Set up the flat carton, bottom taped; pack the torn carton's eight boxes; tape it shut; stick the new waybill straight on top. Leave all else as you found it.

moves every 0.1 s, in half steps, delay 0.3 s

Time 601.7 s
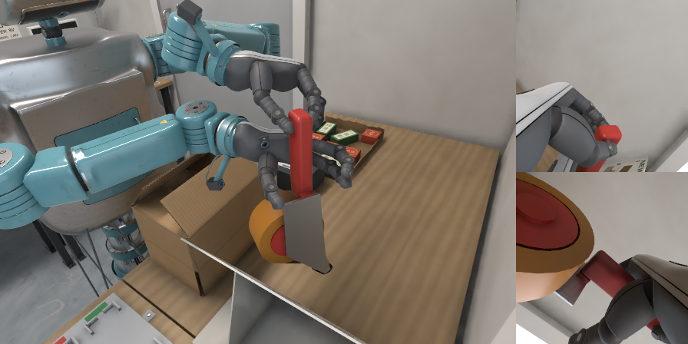C535 R512563332532504405595496532075t524498624i521588626m504588625e408562340 L509546345529545415405500468016t512471624i517441625m503440625e497545441

Rt506500499i499484496m501485494
Ri498484494m500485493
Ri498484493m500486492
Ri498485492m500487491
Ri498486492m501488491
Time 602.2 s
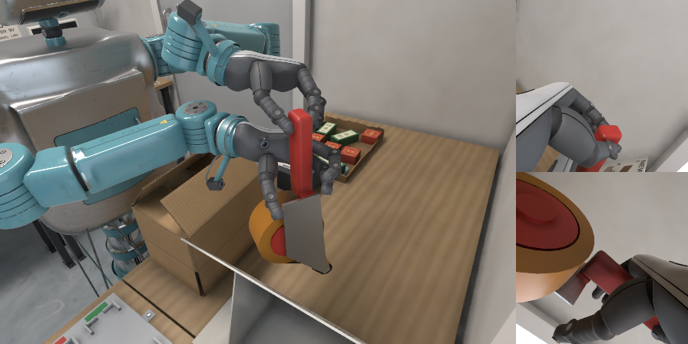C535 R512563332532504405595496532051t541497623i523562624m505565622e408562340 L509546345529545415405500468016t512471624i517441625m503440625e497545441

Ri498487491m501489490
Rt500508500i500499501m501490493
Rt498523501m500490489
Rt496525502i501505505m500491488
Rt496530498i500503503m500492488
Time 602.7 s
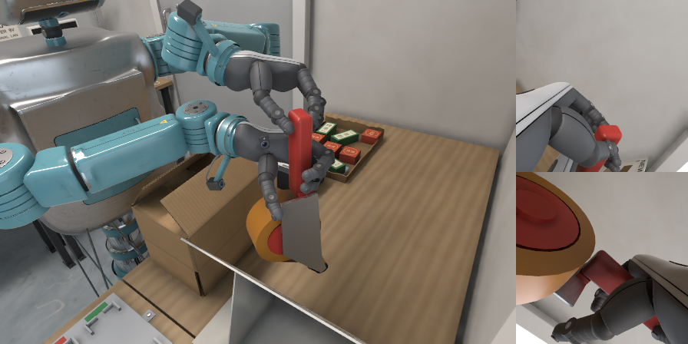C535 R512563332532504405595496532029t542497622i520538612m505543607e408562341 L509546345529545415405500468016t513471624i517441625m503440625e497545441

Rt497533491i500502502m500493487
Rt498532488i499496495m500496489
Rt498530484i499494494m500497490
Rt498525482i499493493m500498490
Rt498521485i499494494m500499491
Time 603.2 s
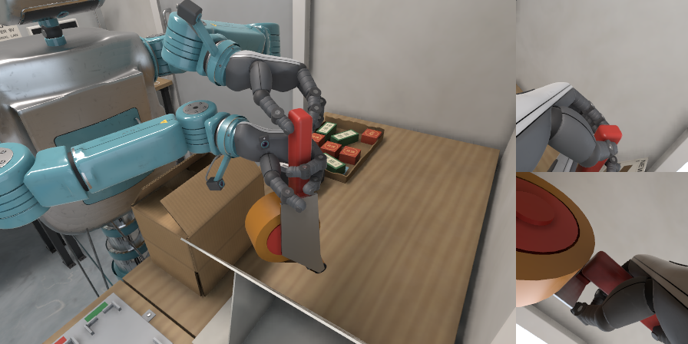C535 R512563332532504405595496532000t537534621i520543617m506529590e408562341 L509546345529545415405500468016t513471624i517441625m503440625e497545441

Rt497518486i499494493m500500492
Rt498517484i499495494m500501494
Rt497519477i499493492m499502495
Rt497518475i499490489m499502496
Rt497518477i499490489m500502496 L500500500t505476492i503517493m501508496
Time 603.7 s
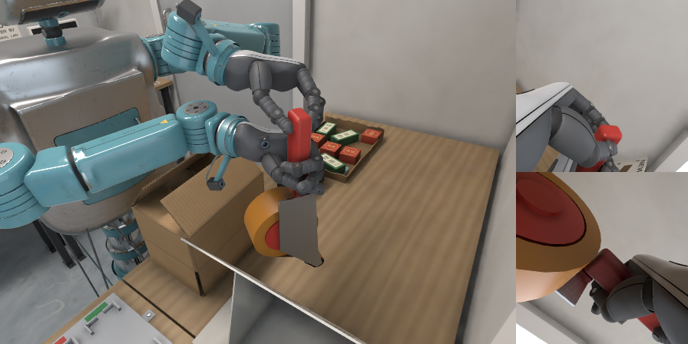C535 R512563332532504405595496532000t536564605i520536609m506528577e408562341 L509546345529545415405500468016t512471624i517441625m503440625e497545441

Ri499490489m500502495 Lt502492498i501505498m500503498
Lt500501500i499500500m499500500
L500500500t500501500i498499500m500499500
Rt500515481 Lt501501500i499498500m500498500
Rt501514482 Lt501501500i499497500m500497500
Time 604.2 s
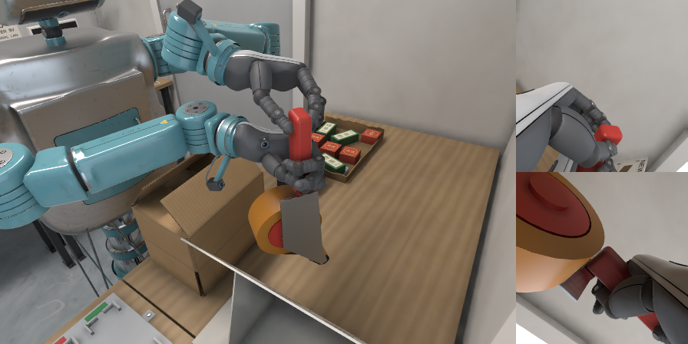C535 R512563332532503405595496532000t535570596i520536605m505533574e408562340 L509546345529545415405500468016t512471624i520441625m503439625e497545442

Lt502504500i499494500m500494500
Lt504509500i501488501m501489501
R500498500502500499500 Lt505508500i503489501m501490501
Rt499513484i499492493 Lt505506500i503492500m501493500
Lt502501500i503496500
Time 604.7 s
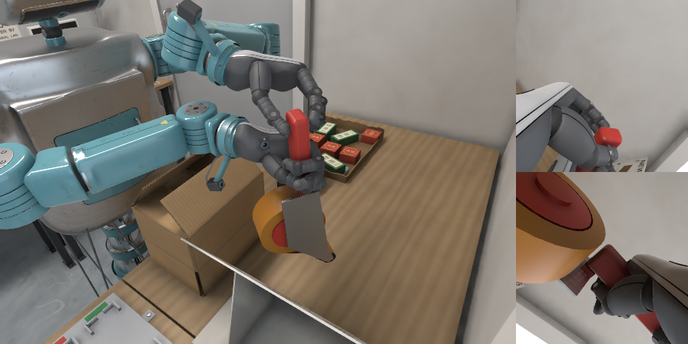C535 R512563332532503405595496532000t536572594i520535603m505533572e408562341 L509546345529545415405499468026t511477624i517437625m503435625e497545441

Lt500498500
R498498501 L498498501t499497500
L496494509
L492490521
L489482535t500498500
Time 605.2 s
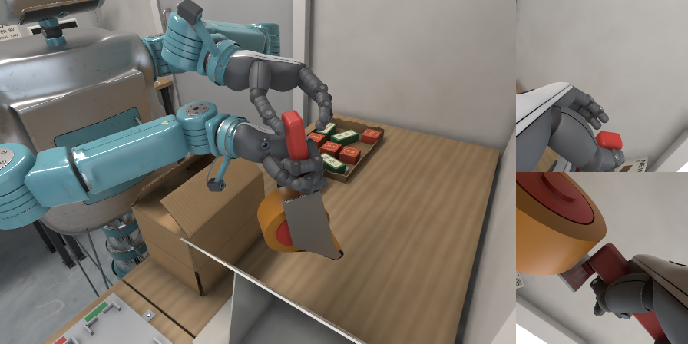C535 R512563332532503405595496532000t538574592i520533602m506532571e408562341 L509546345529545415405499468044t516484624i521425625m504425625e497545441

L487478541
L489478540t500498500
L489482532502500499500
R500498500 L493490519
Lt500501500
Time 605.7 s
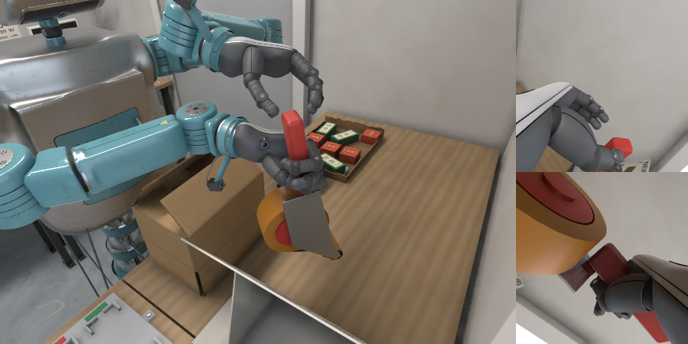C535 R512563332532503405595496532000t538574592i520533602m506532571e408562341 L507542352529544415405499468042t515482624i521425625m504425625e499544445

hold
hold
B498502502
B494509506
B487520512
B480530518
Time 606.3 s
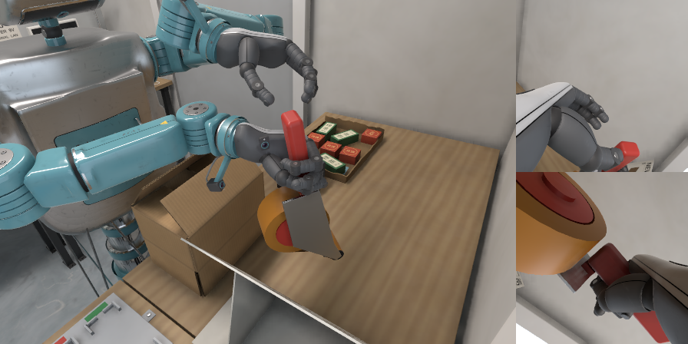C535 R512563332532503405595496532000t538574592i520533602m506532571e408562341 L506540356529545415405500468042t515482624i521425625m504425625e500543448

B474538524
B469544528
B465549531
B463552532
B463552533
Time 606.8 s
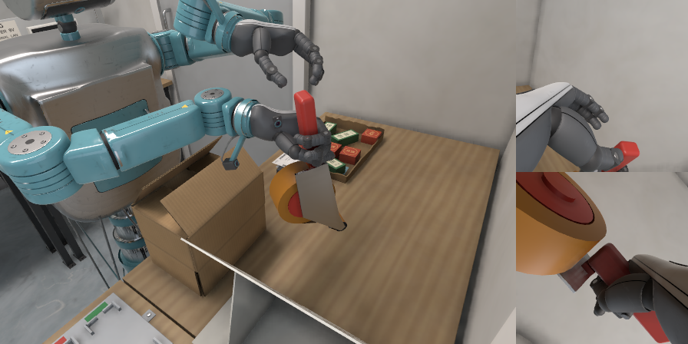C535 R519563354537503407593496537000t538574592i520533602m506532571e415562357 L512540377534545417407500462042t515482624i521425625m504425625e501543468

B464551532
B467547530
B471542527
B476535523
B481527517
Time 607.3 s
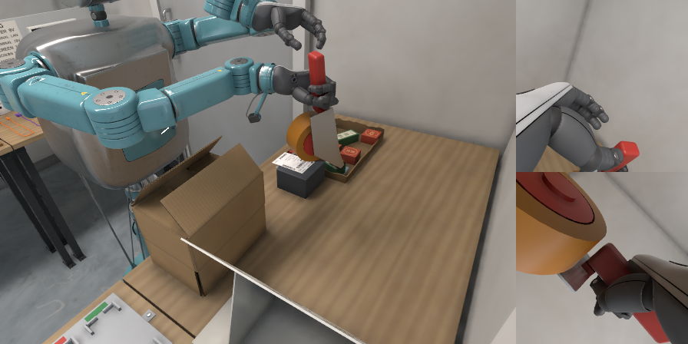C535 R532563406548503412588496548000t538574592i520533602m506532571e429562396 L523540428543545422412500452042t515482624i521425625m504425625e500543517

B488517511
B495507505
hold
hold
hold
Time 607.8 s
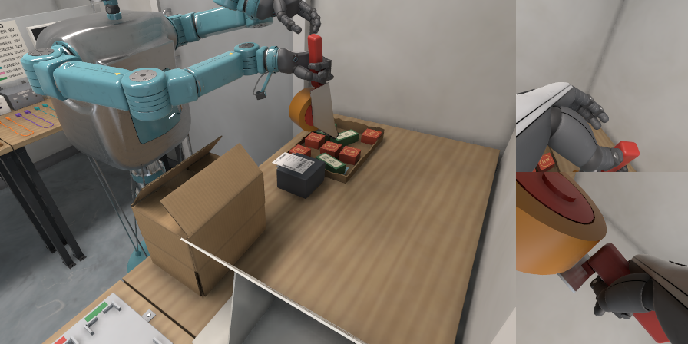C535 R537562440555503416584496554000t538574592i520533602m506532571e435562421 L526540461549545425416500445042t515482624i521425625m504425625e497543548

hold
L499498502
hold
hold
hold
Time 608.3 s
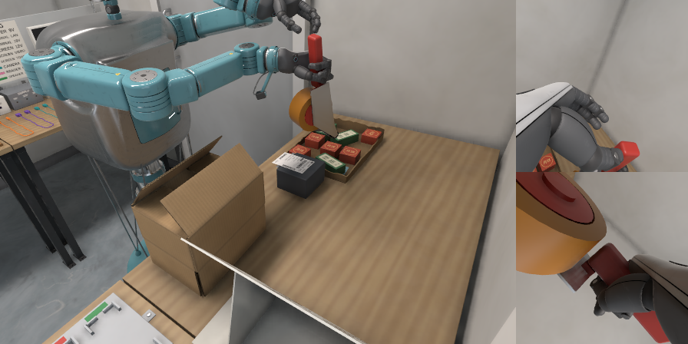C535 R537563439555503416584496555000t538574592i520533602m506532571e435562421 L526540461549545425417500445042t515482624i521425625m504425625e497543548

R477486499504500507500 L513498515499508502500t500502500i500497500m500497500
R451472496509502516500 L528498531498520507500t500508500i500492500m500492500
R427454495516504524500 L539500545497530511500t500513500i500487500m500487500
R410442492520504532500 L542504548495536512500t500517500i500484500m500484500
R392432482525504541500 L544510541493546511500t500515500i500486500m500486500e493532600
R381430471530504550500 L540520530492554509500m500491500e487532589
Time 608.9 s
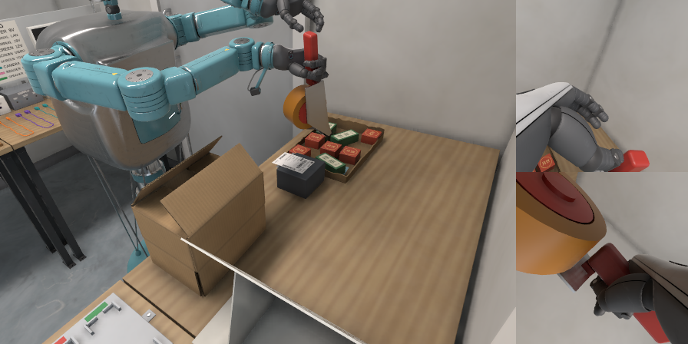C535 R533560439554508416584498554000t538574592i520533602m506532570e433560418 L529540463543546422413498450047t515484624i521422626m504422625e497545554

R378434457533500553500 L530534510489558505500
R383440443533496555500 L517548488486558502500
R389452423532492549500 L499562461485558498500
R395460408529490541500e433474439 L480568439484556494500
R400470397529486533500e414478430 L459568427486546494500
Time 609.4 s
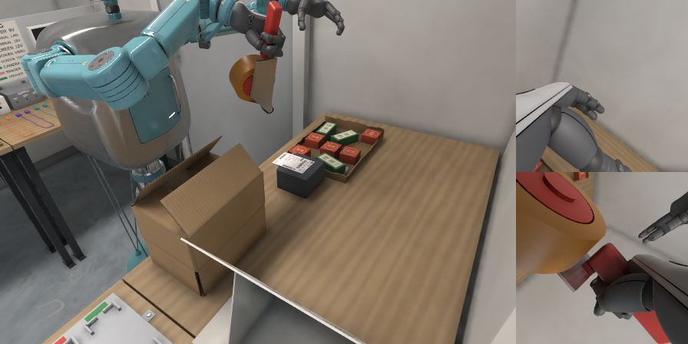C535 R505546433544543421582517555000t538574592i520533602m506532570e425547405 L537544471503543410401488491085t515503624i521404626m504404625e496553576

R406476388527484527500e409486435 L446562424488534493500
R414486380525482520500 L435554423491526492500
R421494376521480515500 L427546424493522492500
R426506372516478504500 L421546426494518493500
R432510370510476491500 L418538429494516493500
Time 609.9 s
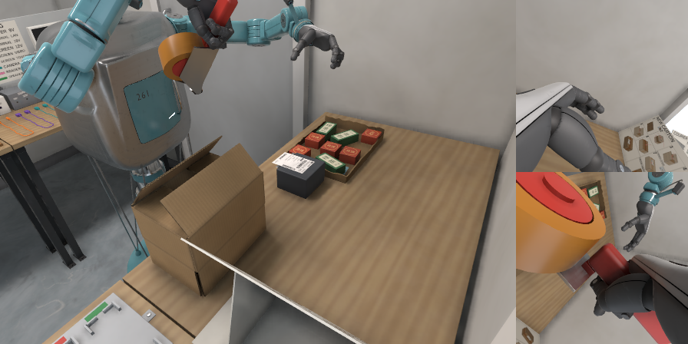C535 R477538410533572439567528569000t538574592i520533602m506531570e406541389 L529561456464532413407493536085t515504624i521403626m504403625e496566571

R432518370502474479500 L411530433496512493500e499528454
R435524373493474469500 L408524436498510492500
R441534386482474460500 L406520438498508492500
R447534407471476452500 L407516442498508494500
R460528443469484461500 L422510457498504494500
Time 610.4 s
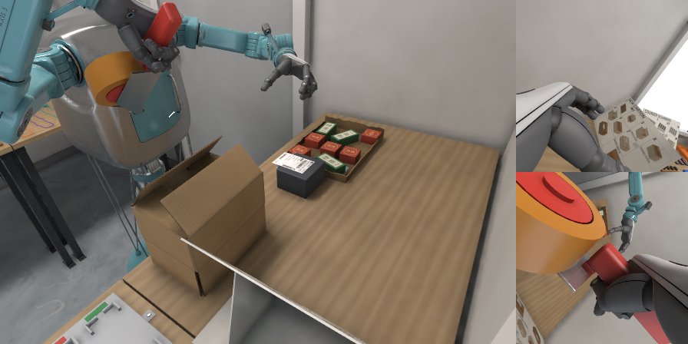C535 R459539377548575455551518584000t538574592i520533602m506531570e382551378 L508571437452531418414502551085t515504624i521403626m504403625e495574559

R474518475475490472500 L441504470499502496500
R484514490479492477500 L456504478
R484514490479494479500 L458504479501502498500
R486514494482496482500e436476517 L461504481
R492512500486498488500e458484513 L468504485
